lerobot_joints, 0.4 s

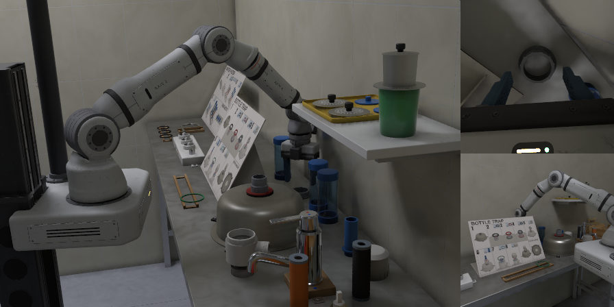R joints -30 57 76 0 47 -29, 620 328 853, -1 -1 -100, 86 -51 -1, 76. Torso joints 546. Base. Camera 387 -1383 1450, 1 96 -28, 100 -2 -5
{"j1.pos": -30.4, "j2.pos": 56.9, "j3.pos": 76.3, "j4.pos": 0.0, "j5.pos": 47.3, "j6.pos": -28.8, "grip.pos": 69, "t1.pos": 546.3, "forward.pos": 0.0, "left.pos": 0.0, "turn_left.pos": 0.0}

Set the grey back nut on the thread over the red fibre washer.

{"j1.pos": -30.3, "j2.pos": 60.1, "j3.pos": 75.7, "j4.pos": 0.0, "j5.pos": 44.8, "j6.pos": -28.9, "grip.pos": 69, "t1.pos": 546.4, "forward.pos": 0.1, "left.pos": 0.0, "turn_left.pos": 0.0}
